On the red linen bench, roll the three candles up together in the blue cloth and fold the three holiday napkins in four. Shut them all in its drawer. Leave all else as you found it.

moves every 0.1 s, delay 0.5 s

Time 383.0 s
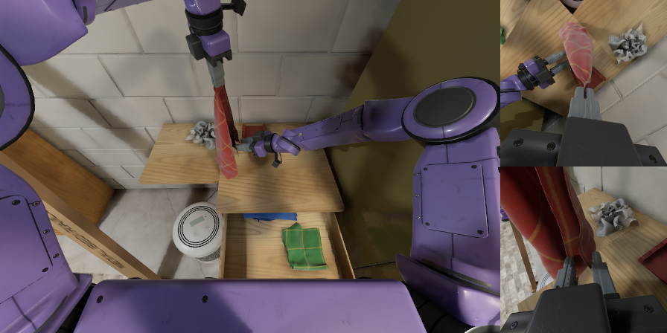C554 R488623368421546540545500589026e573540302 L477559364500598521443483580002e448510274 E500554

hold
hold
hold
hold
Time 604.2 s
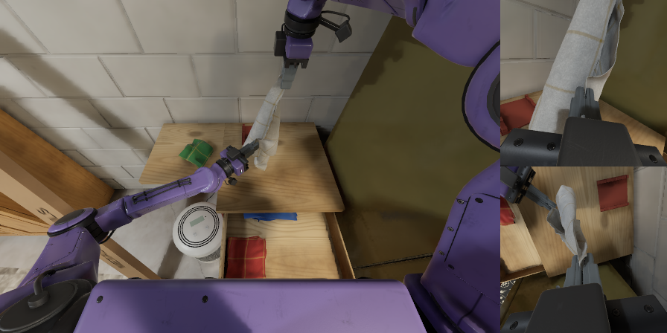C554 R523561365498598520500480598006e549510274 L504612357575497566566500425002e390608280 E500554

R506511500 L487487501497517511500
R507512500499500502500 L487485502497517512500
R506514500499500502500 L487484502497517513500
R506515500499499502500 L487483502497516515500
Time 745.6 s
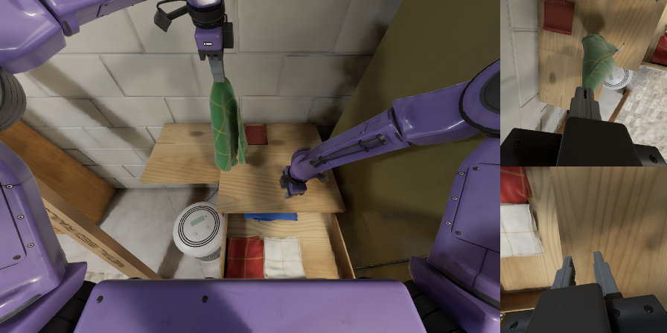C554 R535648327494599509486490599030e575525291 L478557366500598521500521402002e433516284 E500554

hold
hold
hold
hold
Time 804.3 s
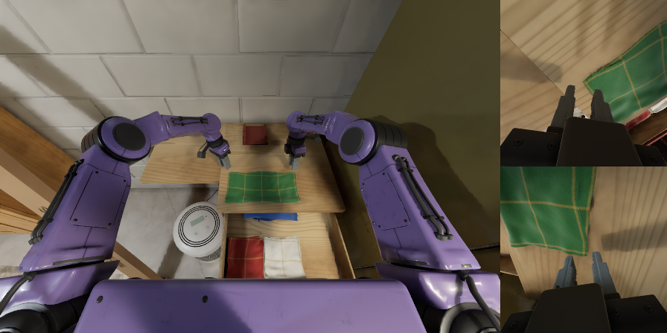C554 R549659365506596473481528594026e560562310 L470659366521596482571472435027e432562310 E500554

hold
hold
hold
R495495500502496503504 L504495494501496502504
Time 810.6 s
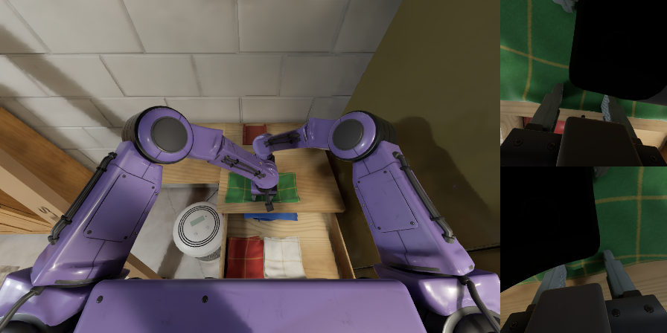C554 R512668358500600501400500503056e552557309 L511668330500600509600500497059e459551304 E500554

hold
hold
hold
hold
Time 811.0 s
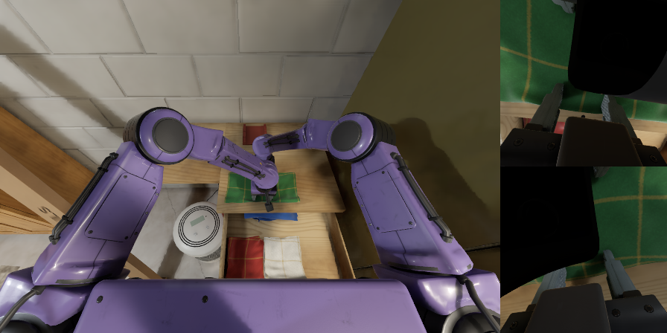C554 R512669359500600502400500503056e552558309 L511668331500600509600500497059e459551305 E500554

hold
hold
R500504500500500500497 L500503500500500500495
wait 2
L500503501
R500504500499500500496 L500503501500500500496
hold
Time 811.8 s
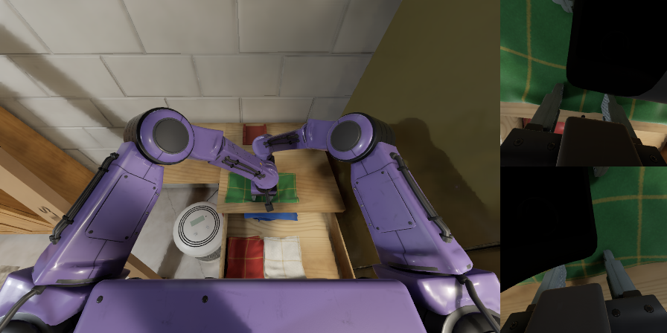C554 R512669359500600502400500503056e552558309 L511669331500600509600500497058e459552305 E500554

R501504500500500500496 L500504500500500500496
hold
R501505500500500500495 L500503500500500500496
hold
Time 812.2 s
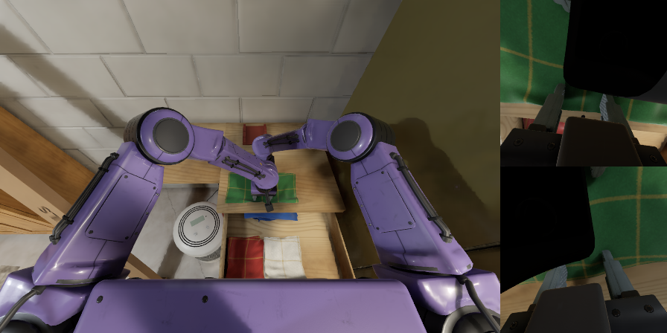C554 R512669359500600502400500503050e551558309 L511669331500600509600500497050e459551305 E500554

R501504500499500500496 L500503501500500500495
hold
L500504501
R501505500
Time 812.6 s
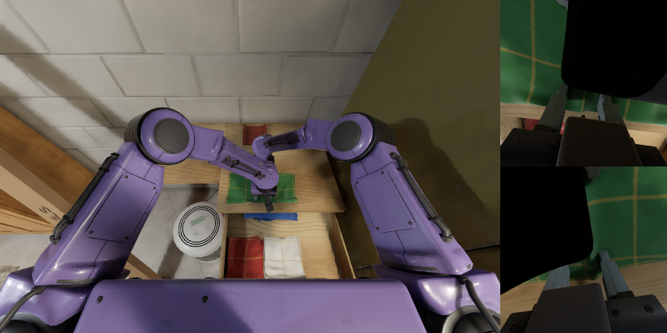C554 R512669359500600502400500503042e552558309 L512669331500600509600500497042e460552305 E500554

L500503500
hold
hold
hold
R501504500
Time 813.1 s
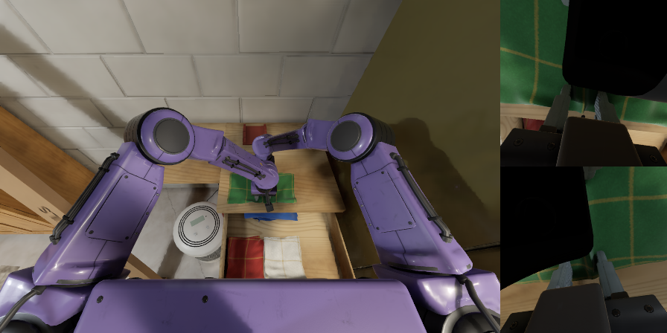C554 R512669359500600501400500503038e552558309 L512669331500600509600500497038e460552305 E500554

R501504500500500500495 L500504501499500500496
hold
R501505500
L500503500
R501505500499500500496 L500503500500500500496
hold
R501504500500501500495 L500504501500500500495
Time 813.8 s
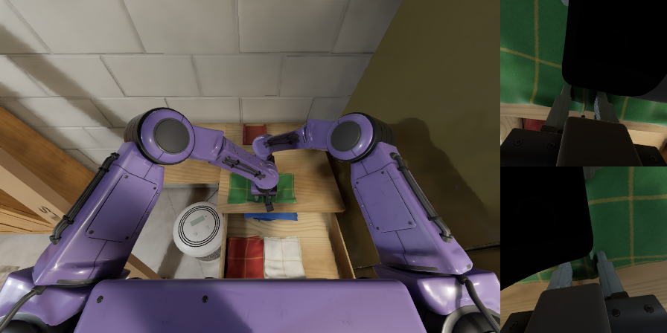C554 R512669359500600502400500503034e552558309 L512669331500600509600500497034e460551305 E500554

hold
R500505500500500500496 L500504500500500500496
hold
R500504500499500500495 L500503500500500500495
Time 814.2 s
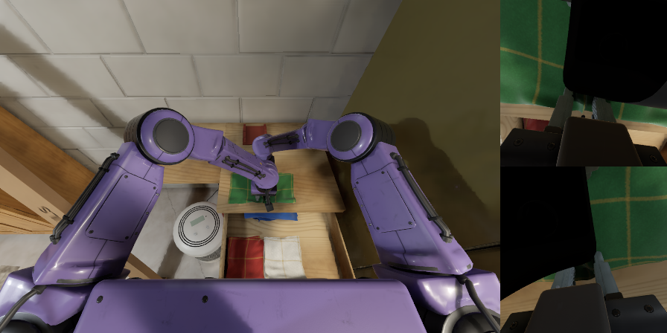C554 R512669359500600502400500503030e552558309 L512669331500600509600500497030e459552305 E500554

hold
R501505500500500500496 L499504501500500500496
R501505500500500500500
R501505500500500500493 L499504500500500500493
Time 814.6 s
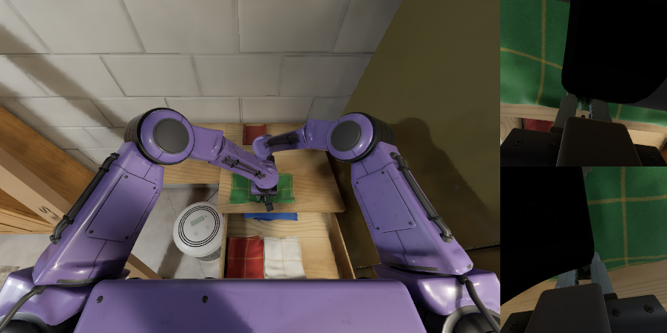C554 R512669359500600502400500503022e552558309 L512669331501600509600500497022e459552305 E500554

R501505500499500500493 L499504500500500501493
R501504500499500500495 L500504500
R501505500499500500495
R502505500500500500495
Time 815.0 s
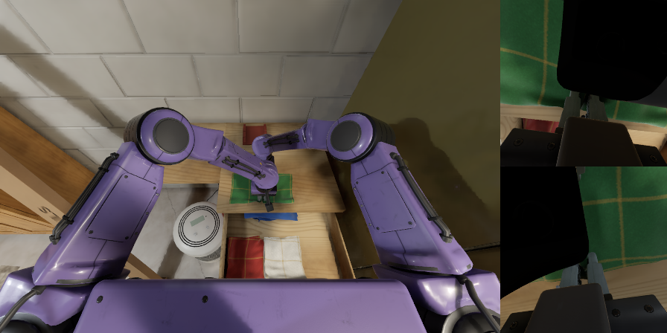C554 R512669359500600502400500503015e552558309 L512669331501600509600499497014e459552305 E500554

R502505500500500500495
hold
hold
hold
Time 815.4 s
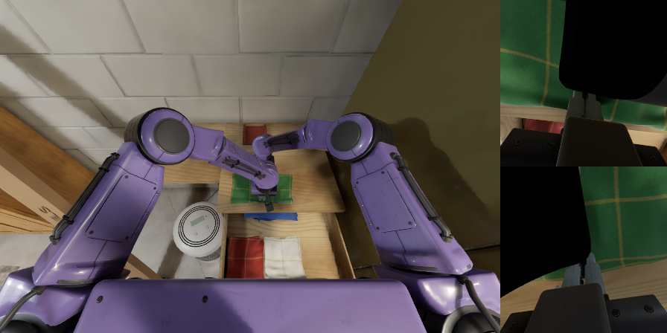C554 R512669359500600501400500503009e552558309 L512669331500600509600500497006e460551305 E500554

hold
L500503500
hold
R501504500 L500504500
hold
R501505500
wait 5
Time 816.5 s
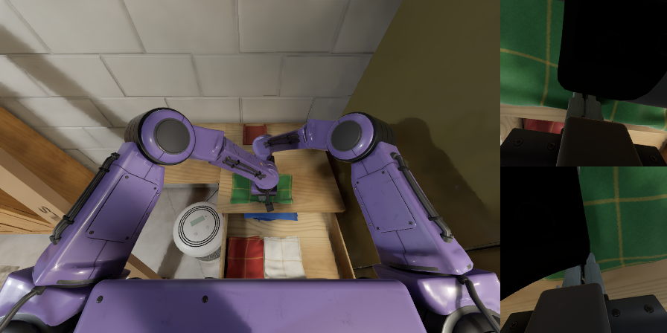C554 R512669359500600502400499503009e552558309 L512669331500600509600500497006e460551305 E500554

hold
hold
R502504500
hold
R502505500
hold
L500503500
hold
L500504500
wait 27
R501503500 L500502500
R502502501499500499500 L500501500499500500500
R502501501499499499500 L500500500
R501498501499499499500 L500497500
R501493500 L500492500
R501488500 L500488500500500500495
R500485500 L500485500
R500485500 L500485499
R500489500 L500489499
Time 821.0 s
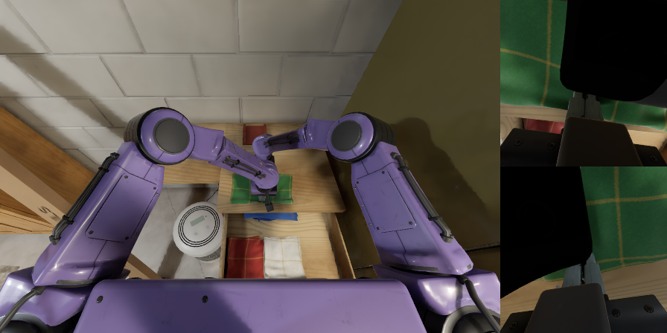C554 R512669358500600501400500503009e552558309 L511668330500600509600500497005e459551304 E500554

R500494500
hold
hold
hold
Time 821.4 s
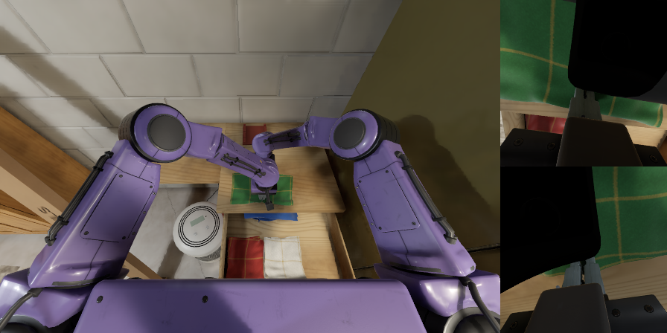C554 R512665358500600501400500502009e552555308 L511665330500600509600500497003e459549303 E500554

hold
R500501500500500500510 L500501500
R500502500500501500511 L500503500
R500504500 L500504500500501500500
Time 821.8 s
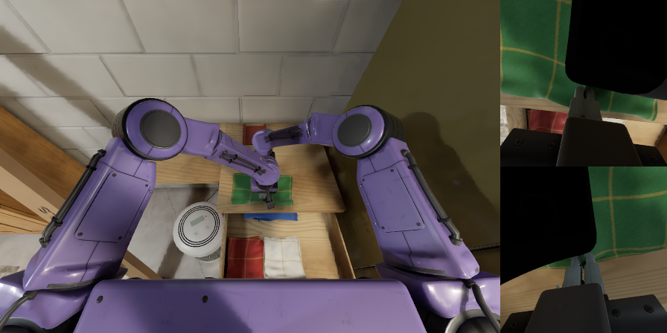C554 R512663358500600501400500502009e552554308 L511662330500600508600500497003e458547303 E500554

R501504499500502500500 L499505500
R501505499 L499506500
R501505500 L500508500500501500500
R500505500 L501508500
R500505500500501500500 L501507500
